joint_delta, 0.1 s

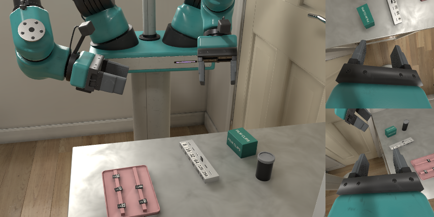R joints 4 46 87 64 64 49, 653 -111 149, 10 95 -28, 99 -9 4, 62. L joints -12 36 111 77 -18 85, 617 123 123, 63 -9 -77, -26 -96 -10, 63. Camera 1397 -92 481, -87 9 -48, 10 99 0

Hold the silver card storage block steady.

R468572374422550581475 L464563451472419622497
